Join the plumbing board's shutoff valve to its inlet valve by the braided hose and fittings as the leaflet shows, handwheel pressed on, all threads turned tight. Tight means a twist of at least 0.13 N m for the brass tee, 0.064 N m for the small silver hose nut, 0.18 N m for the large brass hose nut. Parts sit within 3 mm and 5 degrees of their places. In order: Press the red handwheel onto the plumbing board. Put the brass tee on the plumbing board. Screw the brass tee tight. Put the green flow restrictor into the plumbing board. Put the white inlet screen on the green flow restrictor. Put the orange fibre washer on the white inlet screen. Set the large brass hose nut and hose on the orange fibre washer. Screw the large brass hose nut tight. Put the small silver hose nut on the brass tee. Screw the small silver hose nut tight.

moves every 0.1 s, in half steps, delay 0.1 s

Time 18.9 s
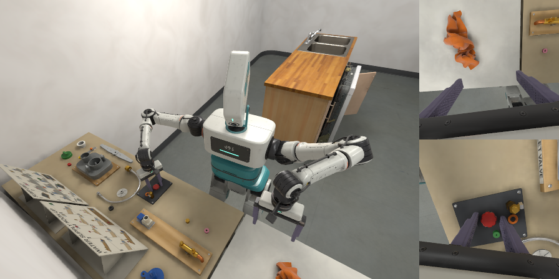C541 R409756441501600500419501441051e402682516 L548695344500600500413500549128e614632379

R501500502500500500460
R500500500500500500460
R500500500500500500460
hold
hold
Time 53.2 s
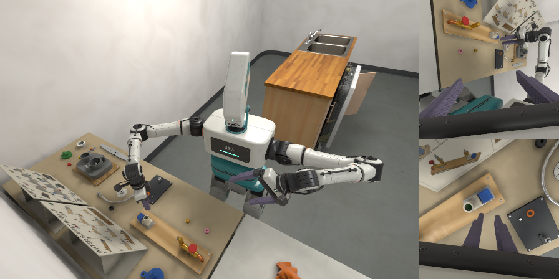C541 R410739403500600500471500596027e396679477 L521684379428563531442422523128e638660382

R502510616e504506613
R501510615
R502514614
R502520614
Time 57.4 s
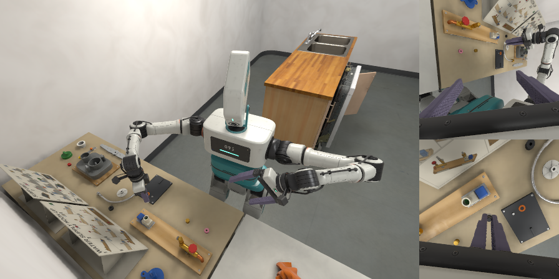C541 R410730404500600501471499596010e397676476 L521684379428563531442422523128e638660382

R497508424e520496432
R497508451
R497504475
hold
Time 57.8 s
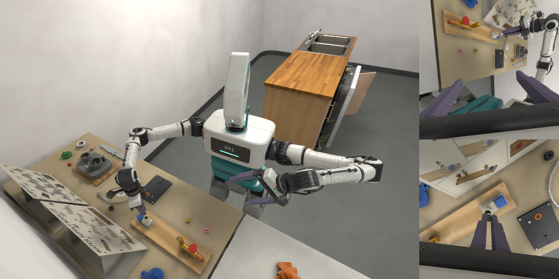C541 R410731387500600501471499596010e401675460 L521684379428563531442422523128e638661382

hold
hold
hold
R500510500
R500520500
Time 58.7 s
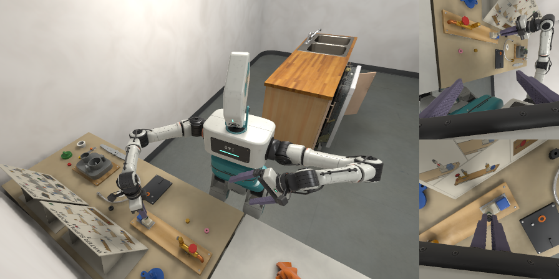C541 R410736386500600500471500596010e401677460 L521684379428563531442422523128e638661382

R500520500
R500514500
hold
hold
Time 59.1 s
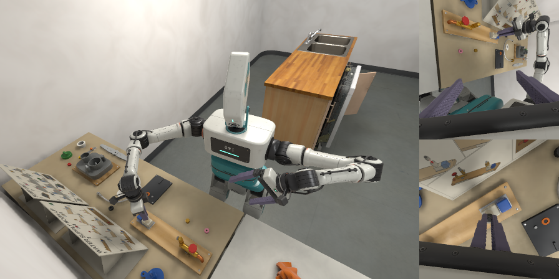C541 R410741386500600500471500596010e400679460 L521684379428563531442422523128e638661382

R500502500500500500514
hold
hold
hold
R500498500
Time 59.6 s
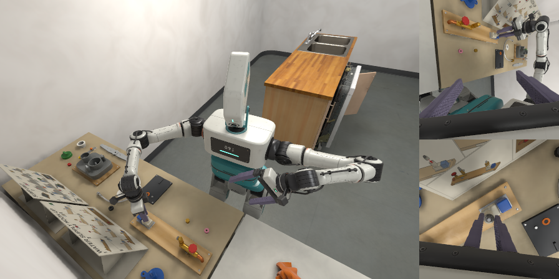C541 R410741386500600500471500596024e400680460 L521684379428563531442422523128e638661382

R499492506500502500500
R496484515500504500514
R491482539500508500500
R484484563500514500500
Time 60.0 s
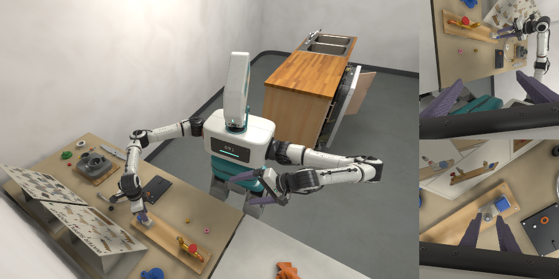C541 R409740387500600500472500596038e400679461 L521684379428563531442422523128e638661382

R476494583500518500500
R474506597500520500500
R474518602502520499500e490502603
R473526600502520499500
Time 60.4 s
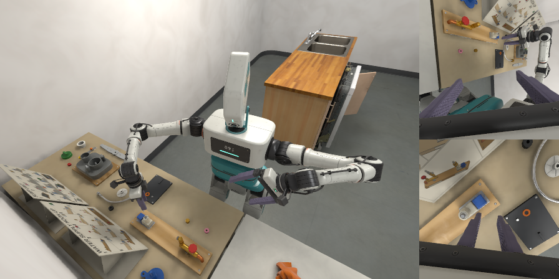C541 R405738404499600500484500599038e396680479 L521684379428563531442422523128e638661382

R476536593502522499500
R478548587502520499500
R482556567502518499500
R486558546502514499500
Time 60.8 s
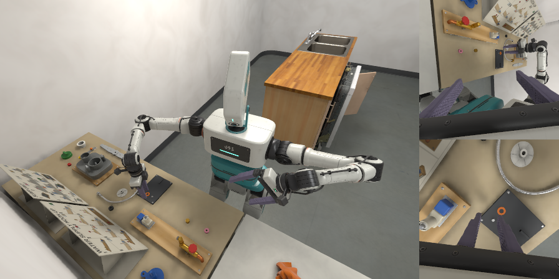C541 R400746425500600500500500600038e397681500 L521684379428563531442422523128e638660382

R493544525500508500500
R498528511500504500500
R501514502
R500504500
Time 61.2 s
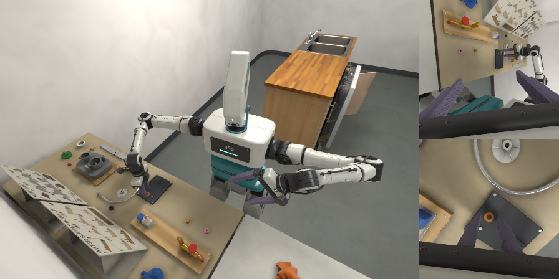C541 R398756432500600500507500600038e399683507 L521684379428563531442422523128e638660382

hold
hold
hold
R499506498
R499510498
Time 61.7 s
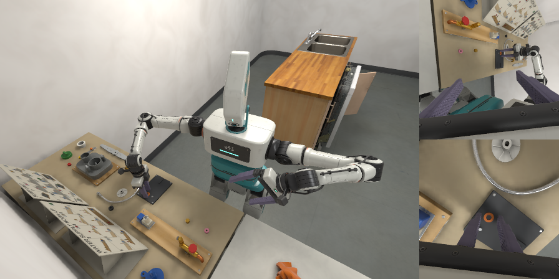C541 R398756432500600500507500600038e399683507 L521684379428563531442422523128e638660382

R500512500
R500510500
R500508500
hold
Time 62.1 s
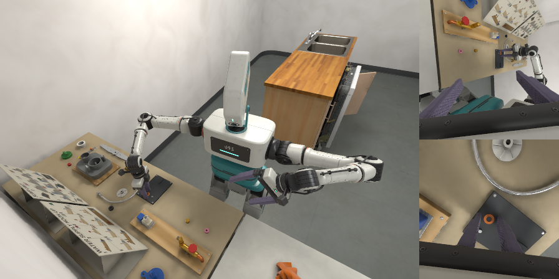C541 R398758432500600500507500600038e399683506 L521684379428563531442422523128e638660382

R500504500501500502500
R500504500500500500462
R500504500500500500500
hold
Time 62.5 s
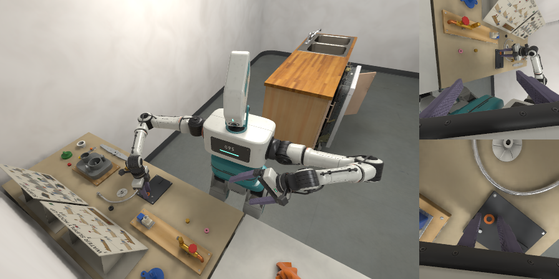C541 R398758432500600500507500600038e399683506 L521684379428563531442422523128e638660382

hold
hold
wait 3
R500492500
R500476497500498500500
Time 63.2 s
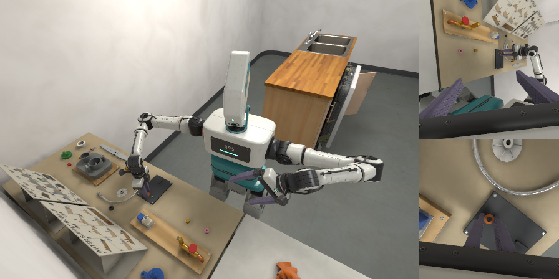C541 R398758431500600500507500600023e398683506 L521684379428563531442422523128e638660382

R505450487500492500500
R509430474500488500500
R512424455502484499500
R516428437502482499500e489480429 Le499500498
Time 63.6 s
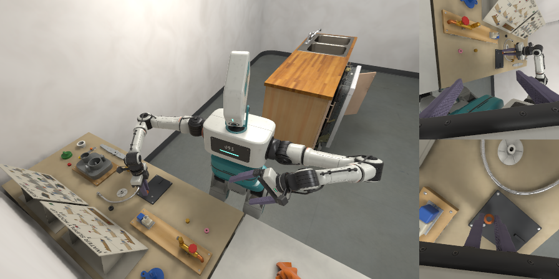C541 R398751430499600500503500600023e398682504 L521684379428563531442422523128e638660382

R521442419500482500500
R524454409500480500500
R526470403500480500500
R527480400498482501500
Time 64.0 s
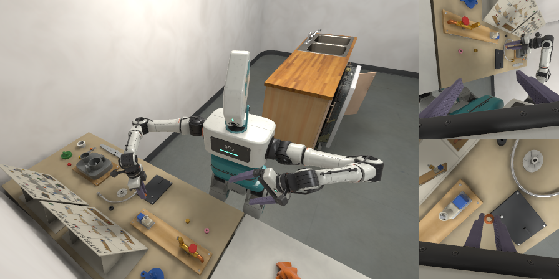C541 R403736412500600501488499599023e396678486 L521684379428563531442422523128e638660382

R526490403498482501500
R523496412498484501500
R518504436498488501500
R510506459498492501500e513492466
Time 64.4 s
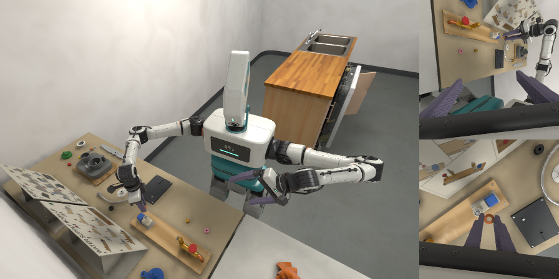C541 R408733391500600501475499597023e399677464 L521684379428563531442422523128e638660382

R503504480e505496487
hold
hold
hold
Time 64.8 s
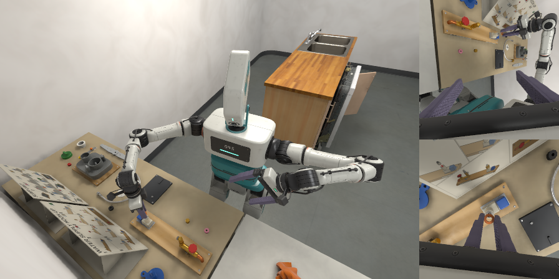C541 R410733386500600501471499596023e401676459 L521684379428563531442422523128e638660382

R500508500
R500514500
R500522500499500498500
R500528500
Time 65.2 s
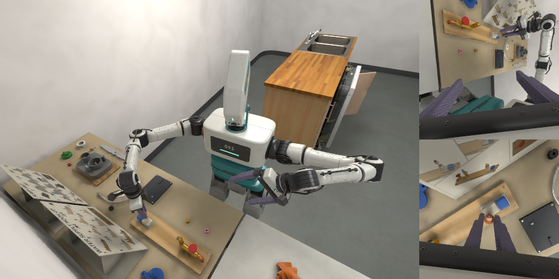C541 R410735386500600501471499596023e401677459 L521684379428563531442422523128e638660382

R500528500
R500522500
R502514499
R501510502
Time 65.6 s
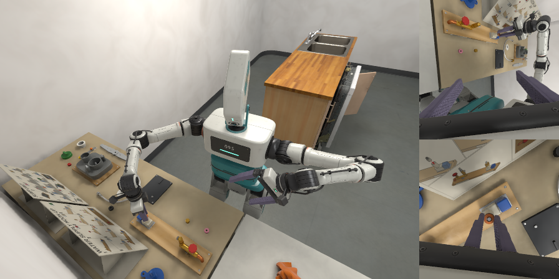C541 R410740386500600500471500596023e400680460 L521684379428563531442422523128e638660382

hold
R500502500
hold
hold
R500502500500500500513
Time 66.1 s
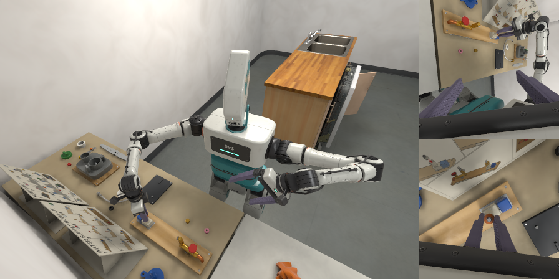C541 R410741386500600500471500596023e400680460 L521684379428563531442422523128e638660382

hold
hold
hold
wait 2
R503494500
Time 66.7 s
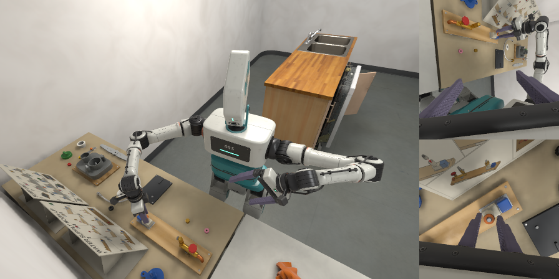C541 R410742386501600500471500596036e400680460 L521684379428563531442422523128e638660382

R508486501
R526480501
R551480503
R578488506e505490489
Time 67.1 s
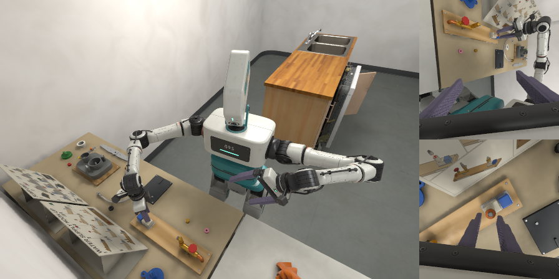C541 R414739386500600500471500596036e400679460 L521684379428563531442422523128e638660382

R597498509e507492483
R605510509e510502476
R607520509e514506468
R603530510
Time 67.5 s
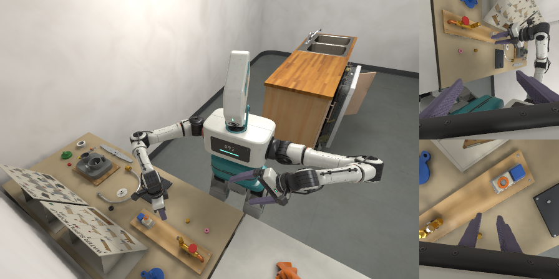C541 R432739387500600500471500596036e402678456 L521684379428563531442422523128e638660382

R597540509
R583552507
R563558506
R540552504
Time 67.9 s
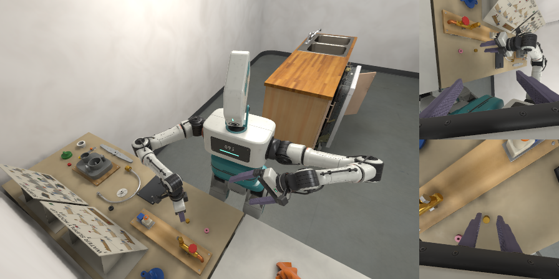C541 R455749389500600500471500596036e406682448 L521684379428563531442422523128e638660382

R518538502
R506522501
hold
hold
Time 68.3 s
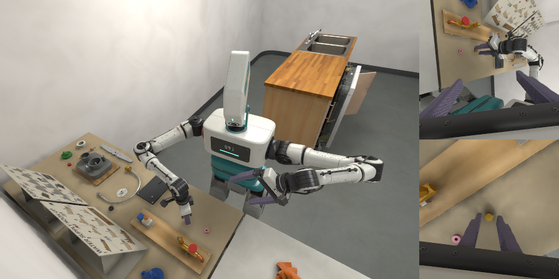C541 R458756390500600500471500596036e408687445 L521684379428563531442422523128e638660382

hold
R500508500
R502514499
R502518499
R500518500500500503500
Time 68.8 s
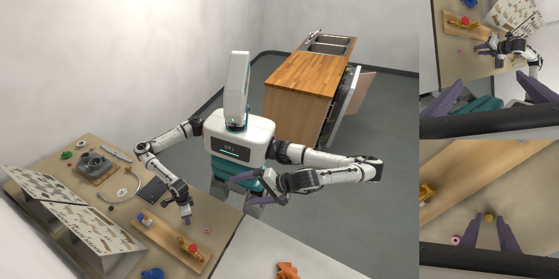C541 R459757390500600500471500596036e408688445 L521684379428563531442422523128e638660382

hold
R500504500
hold
R500500500500500500464
hold
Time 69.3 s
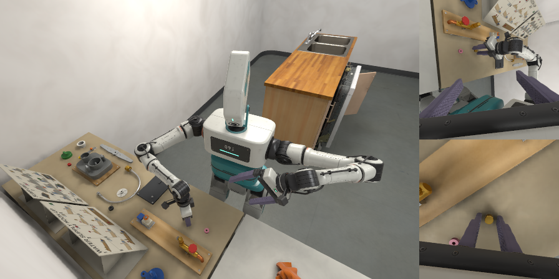C541 R459760390499600500471500596036e408689445 L521684379428563531442422523128e638660382

hold
hold
hold
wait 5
R502498506
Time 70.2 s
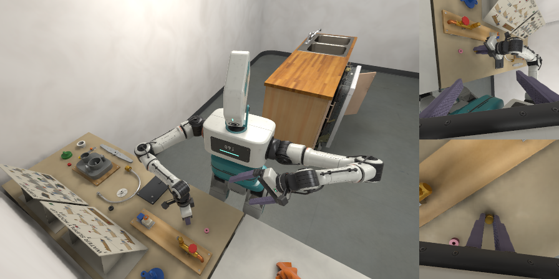C541 R458760390499600500471500596020e408689445 L521684379428563531442422523128e638660382

R506494513
R512494523
R514496534e493492510
R516500536
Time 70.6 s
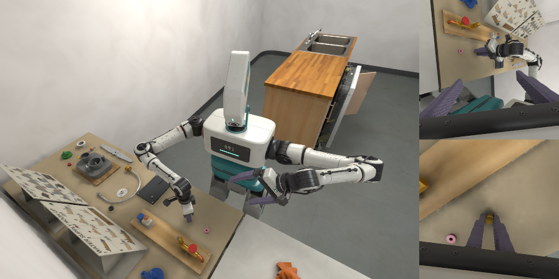C541 R460759393499600499471500596020e407688446 L521684379428563531442422523128e638660382

R514504530502500499500
R510506520
R504506509
hold
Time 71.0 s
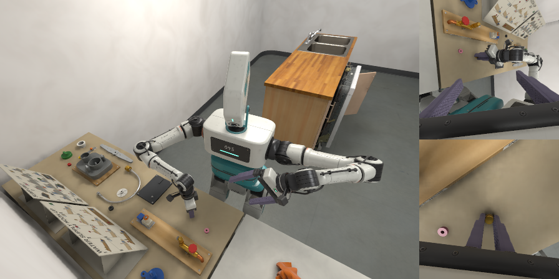C541 R463760399500600500471500596020e406688448 L521684379428563531442422523128e638661382

hold
R500500500500500500516
hold
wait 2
R498498501
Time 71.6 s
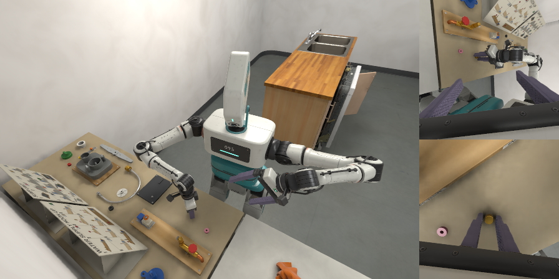C541 R463760399500600500471500596036e406688448 L521684379428563531442422523128e638661382

R495490503500496500500
R489478508501492502508
R471464521502482503500
R452456536506470505500
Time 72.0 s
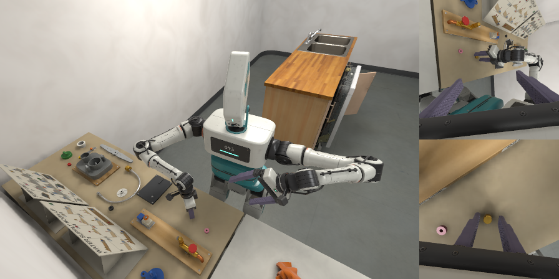C541 R462758400499600500469499595044e406687449 L521684379428563531442422523128e638661382

R431458552509460509500
R419466562511452509500
R413470567514448510500
R411472568516448508500e478476579
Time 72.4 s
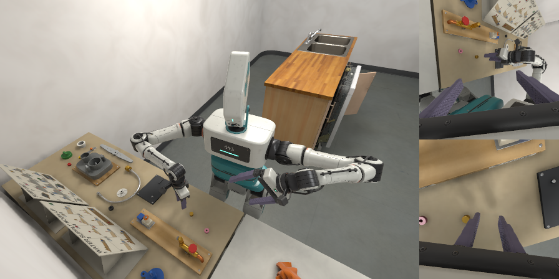C541 R450750409494600504447494585044e400682461 L521684379428563531442422523128e638661382

R410474567516448508500
R410476567517448507500
R409478569520448508500
R408476568520450508500
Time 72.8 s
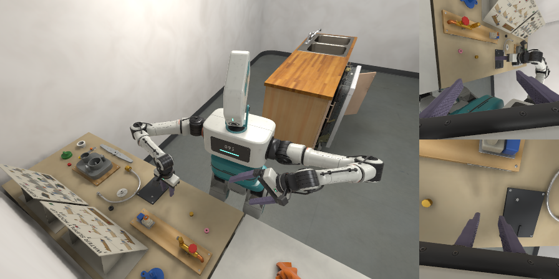C541 R429743425485598511417481552044e396678480 L521684379428563531442422523128e638660382

R408476568521450505500
R409478569522450504500
R408478568522450504500
R408478568522450504500
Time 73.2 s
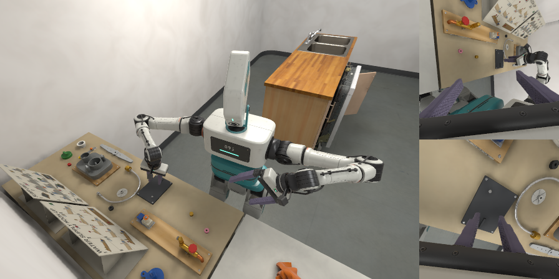C541 R412739439478596517405474519044e397678498 L521684379428563531442422523128e638660382

R408478568524450503500
R408478568527452503500
R408478568528452502500
R408480568529452499500
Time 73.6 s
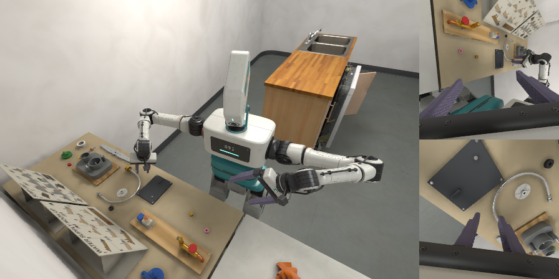C541 R392734454469592523406474478044e401679513 L521684379428563531442422523128e638660382

R408480568529454499500
R408480568529454499500
R412482565529456499500
R417488559529460499500e518508532
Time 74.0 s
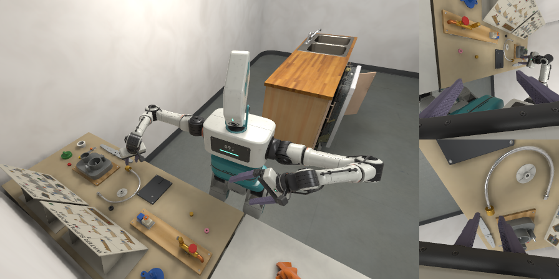C541 R370729471460587530422486439044e406680524 L521684379428563531442422523128e638660382

R434502545523468498500e512510521 Le500500500
R456516531516478498500
R476520515
R492520506
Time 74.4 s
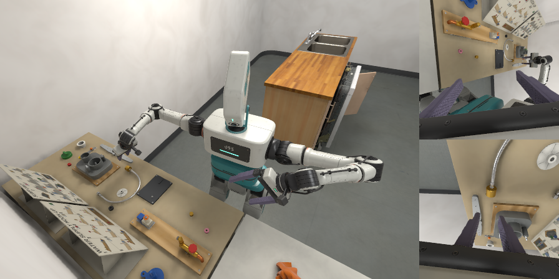C541 R356729481455583534439499421044e409682529 L521684379428563531442422523128e638660382

R499512498501498502500
hold
hold
hold
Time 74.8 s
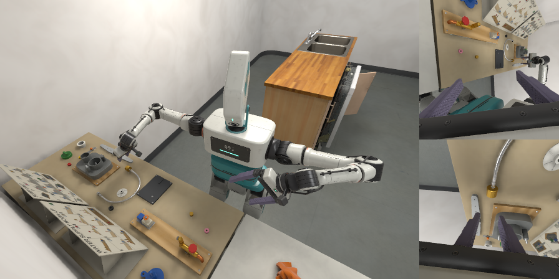C541 R355732482454582534441500420044e409682530 L521684379428563531442422523128e638660382

R500508500
R498520501
R498538501500502500500
R500552500
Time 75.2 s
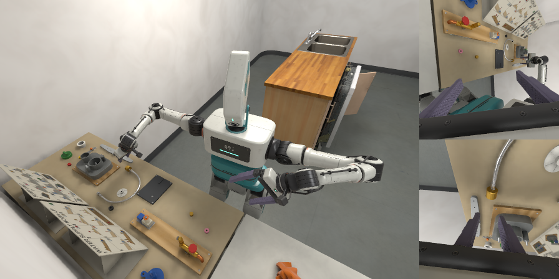C541 R355735482454582534440500420044e409682530 L521684379428563531442422523128e638660382

R500556500
R500554500
R500542500
R500528500
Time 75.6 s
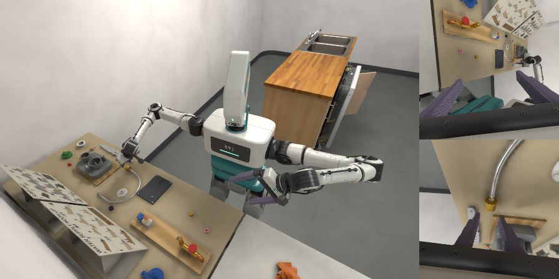C541 R355747482454582535440500420044e409681529 L521684379428563531442422523128e638660382

hold
R500504500
hold
hold
R500504500
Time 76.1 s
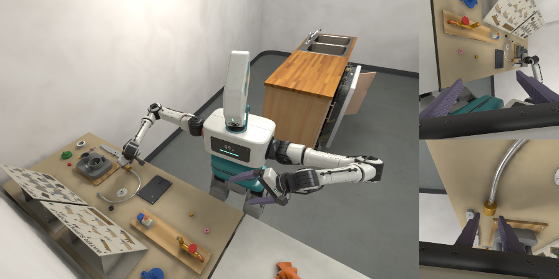C541 R355749482454582534440500420044e409681529 L521684379428563531442422523128e638660382

R500508500
R501518502500502500500
R501526502
R500530500
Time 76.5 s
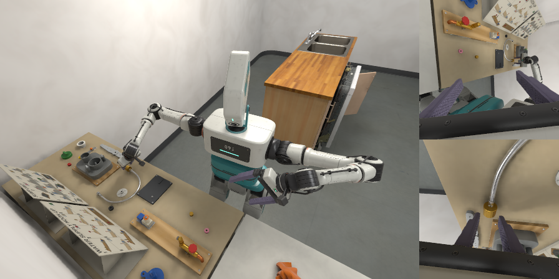C541 R355750482454582534440500420044e409681529 L521684379428563531442422523128e638660382

R500530500
R500524500
R500516500
hold
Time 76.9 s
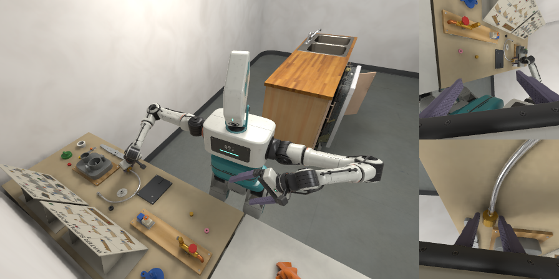C541 R355757482454582535439500421044e408681527 L521684379428563531442422523128e638660382

R500502500
R500500500500500500460
R500500500500500500460
R500500500500500500460
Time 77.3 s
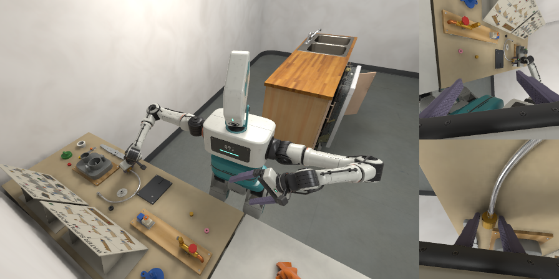C541 R355758482454582535439500421044e408682527 L521684379428563531442422523128e638660382

R500500500500500500460
R500500500500500500490
R500500500500500500490
R500500500500500500490
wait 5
R500492500499500498500
R500480500498500497500
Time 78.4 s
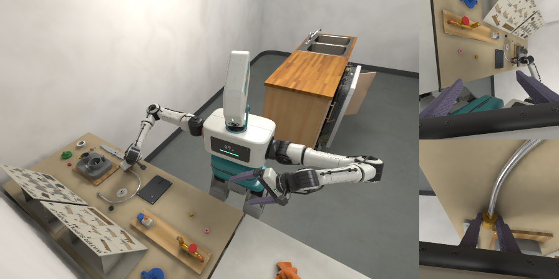C541 R355758482454582535439500421034e408682527 L521684379428563531442422523128e638660382

R500464500495500496500
R499452498494502495500
R497438492489506491500
R492430486482512488500e504506502
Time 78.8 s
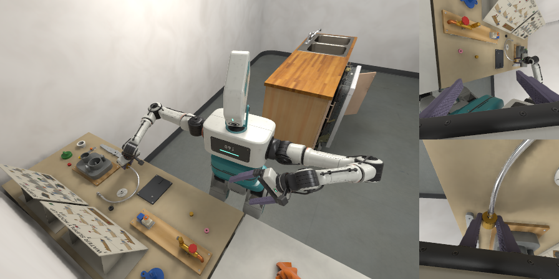C541 R355750482458585531438499421034e409681530 L521684379428563531442422523128e638660382

R486426480476520487500e497506492
R483426473471528486500e488500484
R478426466465532486500e485496476
R477428465462534485500
